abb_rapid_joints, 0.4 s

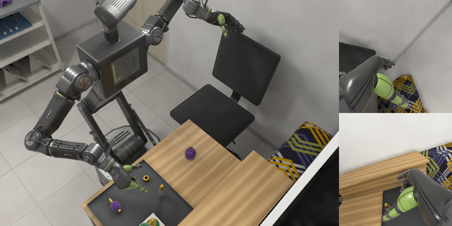R joints 7 60 -3 118 52 -44 76, 517 -289 227, 42 69 -60, 88 -47 7, 72, tips 15 -12 123, 15 105 124, 6 44 74, -10 40 66, -22 39 60. L joints 21 115 19 133 -109 86 -20, 404 388 525, 91 -11 -40, -5 -98 17, 96, tips 15 12 123, 21 -106 124, 4 -106 125, -13 -107 122, -28 -104 102. Torso joints 445. Base. Camera 945 -609 1332, -42 45 -79, 72 70 2
T_ROB_R: MoveAbsJ [7.0,59.6,-3.4,117.7,51.8,-43.8,75.9], vmax, fine, tool0;
T_ROB_R: g_MoveTo 71.8;
T_ROB_R: Set_thumb [15.1,-12.3,123.0];
T_ROB_R: Set_index [15.0,105.4,123.6];
T_ROB_R: Set_middle [5.9,43.7,74.3];
T_ROB_R: Set_ring [-9.8,40.1,66.3];
T_ROB_R: Set_little [-21.5,39.0,60.0];
T_ROB_L: MoveAbsJ [20.6,114.8,18.9,132.9,-108.6,85.6,-20.0], vmax, fine, tool0;
T_ROB_L: g_MoveTo 96.0;
T_ROB_L: Set_thumb [15.0,12.0,123.1];
T_ROB_L: Set_index [21.1,-105.6,124.2];
T_ROB_L: Set_middle [3.9,-106.2,125.3];
T_ROB_L: Set_ring [-12.6,-106.9,121.5];
T_ROB_L: Set_little [-28.1,-104.4,102.2];
Set_torso [445.1];
Set_base [0.0,0.0,0.0];

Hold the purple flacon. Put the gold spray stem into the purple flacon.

T_ROB_R: MoveAbsJ [6.1,60.1,-3.2,117.7,54.1,-46.0,77.7], vmax, fine, tool0;
T_ROB_R: g_MoveTo 71.7;
T_ROB_R: Set_thumb [14.9,-12.0,123.1];
T_ROB_R: Set_index [14.9,105.7,124.2];
T_ROB_R: Set_middle [6.3,43.8,74.4];
T_ROB_R: Set_ring [-9.7,40.2,66.2];
T_ROB_R: Set_little [-20.6,38.4,60.3];
Set_base [0.0,-0.2,0.0];
